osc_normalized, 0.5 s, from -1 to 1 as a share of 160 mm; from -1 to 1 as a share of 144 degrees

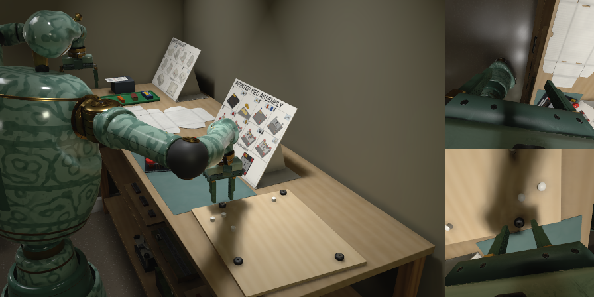R 315 -472 45, 0 0 -100, -81 59 0, 46. L 463 286 239, 0 0 -100, 78 -62 0, 110. Base. Camera -659 -1074 720, 78 48 -41, 53 -85 1

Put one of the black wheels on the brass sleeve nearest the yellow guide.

[0.002, -0.002, -0.038, 0.000, 0.000, 0.000, 0.35, 0.000, 0.000, 0.000, 0.000, 0.000, 0.000, -1.00, 0.000, 0.000, 0.000]
